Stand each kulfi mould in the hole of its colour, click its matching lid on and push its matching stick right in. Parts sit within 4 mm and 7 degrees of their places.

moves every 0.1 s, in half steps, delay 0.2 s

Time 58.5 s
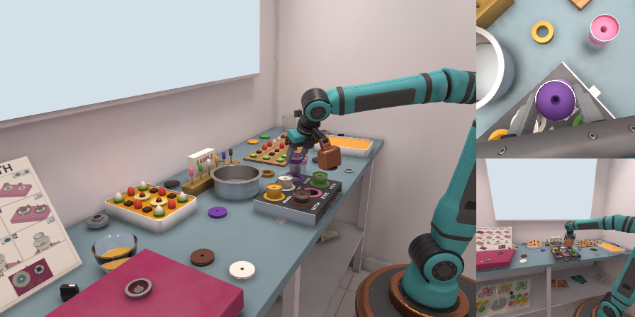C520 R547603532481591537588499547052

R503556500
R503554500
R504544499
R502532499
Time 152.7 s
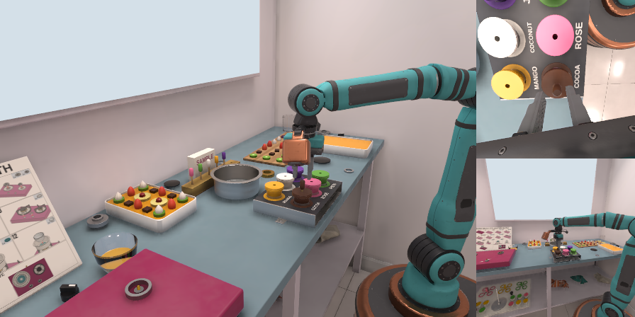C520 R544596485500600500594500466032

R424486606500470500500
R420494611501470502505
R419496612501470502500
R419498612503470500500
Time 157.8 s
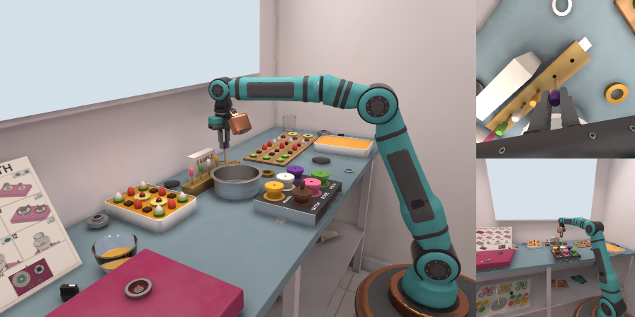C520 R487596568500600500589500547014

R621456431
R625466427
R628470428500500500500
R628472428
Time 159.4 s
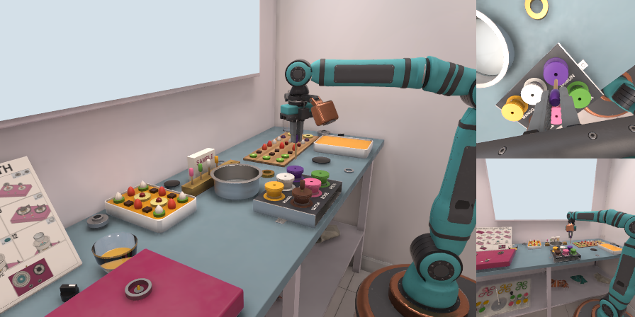C520 R548585531500600500588500547014

hold
R502506499
R500516500
R500530500
R501540502
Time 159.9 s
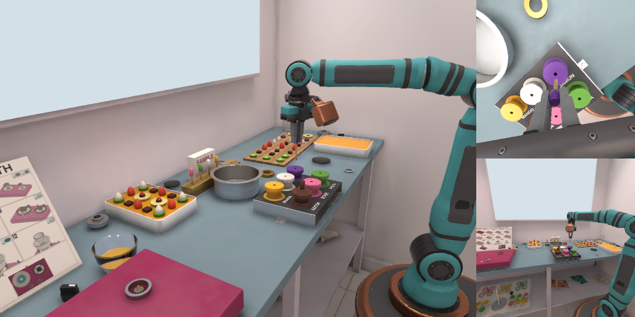C520 R548586531500600500588500547014

R501540502
R503534500
R502532499
R502536499
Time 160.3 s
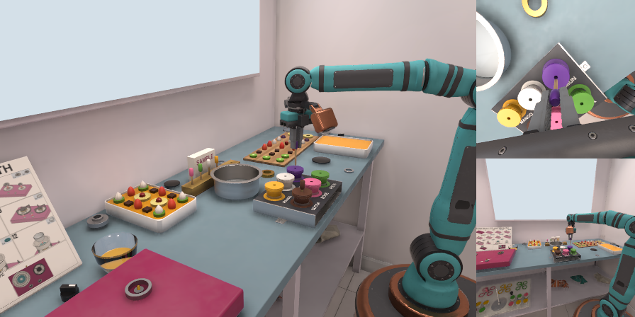C520 R548592531500600500588500547014

R503546498
R502560499
R502564499
R502564499
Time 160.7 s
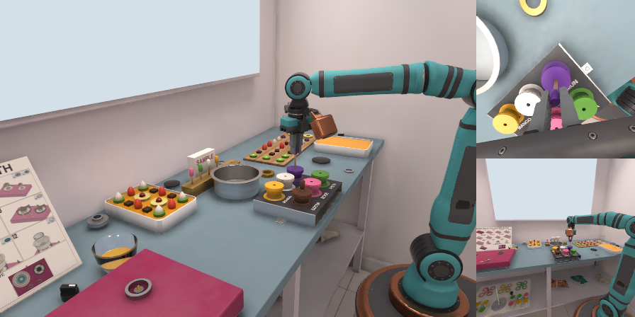C520 R548597531499600500588500547014

R502552499
R502542499
hold
hold
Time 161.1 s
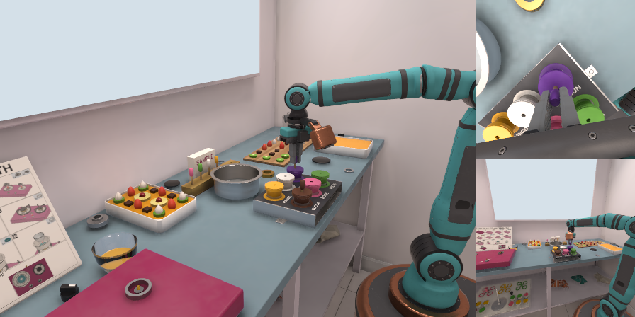C520 R548606531500600500588500547014

hold
R502506499
R502500499499500498518
hold
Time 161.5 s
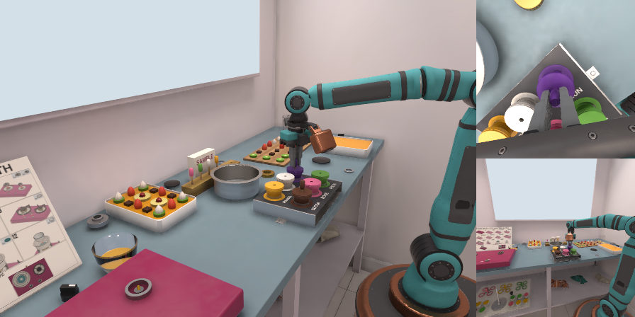C520 R548607531499600500588500547014

hold
hold
R503492500
R503484500
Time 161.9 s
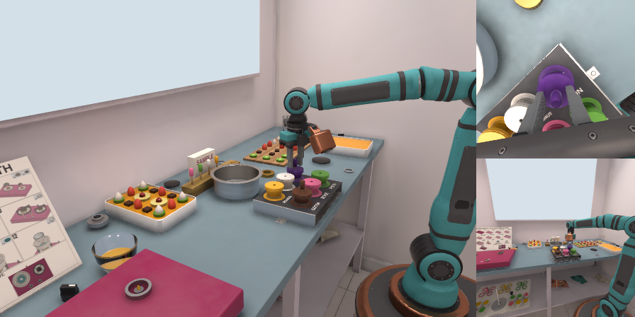C520 R548607531500600500588500547032

R503470500
R500446500
R492428503
R470426513
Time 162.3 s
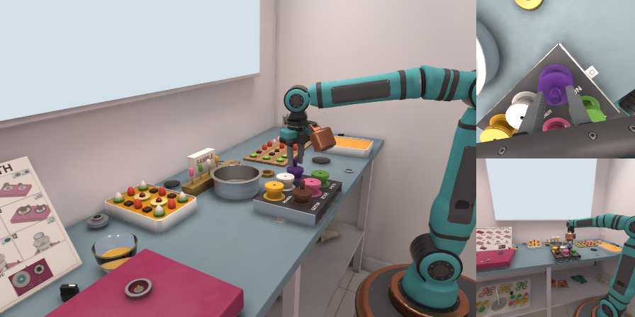C520 R548604531500600500588500547032

R441436524
R407456536
R383474544
R371488548
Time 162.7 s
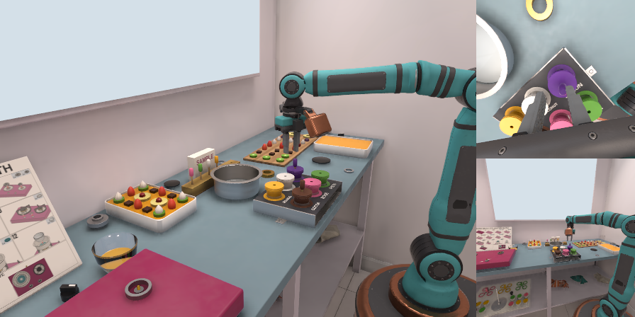C520 R540593534500600500589500547032

R366496551501500502505
R366498551
R368498553
R368498553
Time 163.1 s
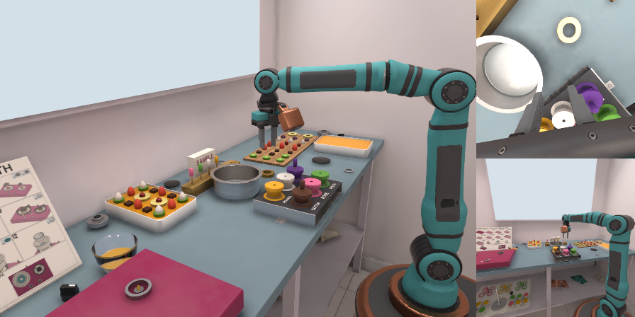C520 R519592542500600500588500547037

R366500554
R365500553
R368502550
R377508549
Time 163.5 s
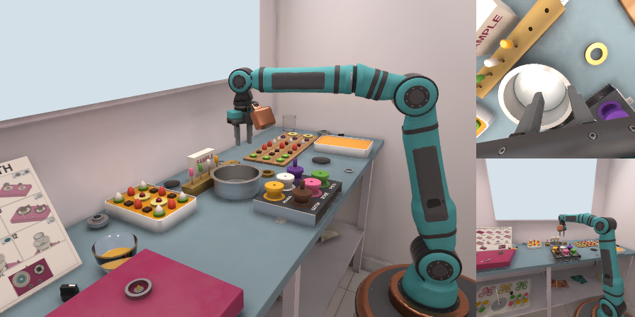C520 R497592551500600500589500546037

R390516544
R421524531
R454526519
R482518509
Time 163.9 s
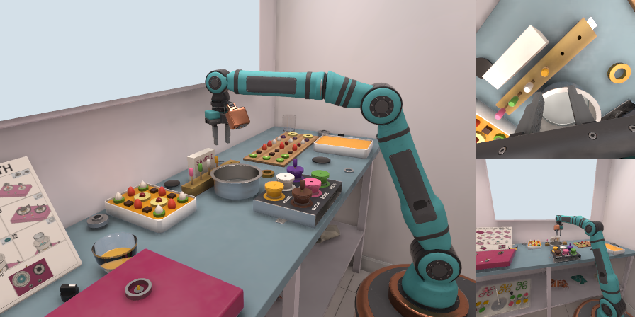C520 R477595559500600500589500547037

hold
hold
hold
hold
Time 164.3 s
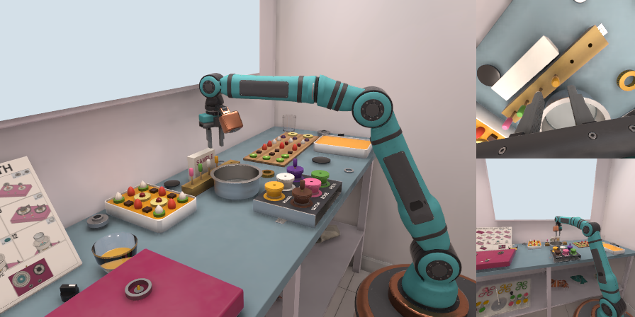C520 R475597560500600500589500547037

hold
R503504498
R503512498
R504524499
R504534499
R504540499
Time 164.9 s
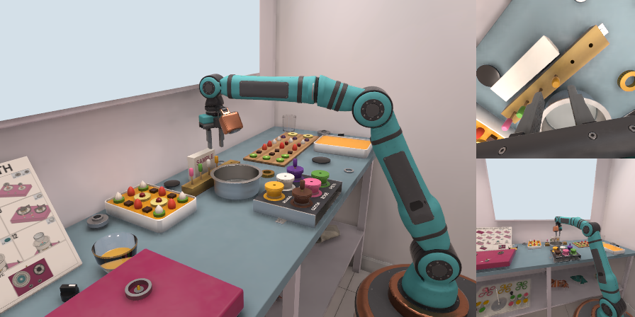C520 R475599560500600500589500547037

R504544499
R503546500
R503544500
R503538500
